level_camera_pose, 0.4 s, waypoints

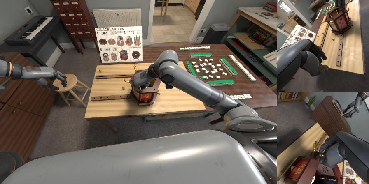R 11 436 302, -2 98 20, -99 1 -15, 8, tips 16 35 123, 25 60 124, 6 59 125, -14 43 56. L -400 381 277, 0 100 1, -73 1 -68, 17, tips 16 -30 124, 25 -63 125, 6 -64 124, -13 -40 66. Base. Head -8 58. Camera 646, 0 84 54, 100 0 0
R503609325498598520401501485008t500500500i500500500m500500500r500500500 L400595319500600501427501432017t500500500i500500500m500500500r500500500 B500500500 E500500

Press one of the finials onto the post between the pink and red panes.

R503606325498598520401501485017t500495500i500505500m500505500 L400595319500600501427501432016t500499500r500500499
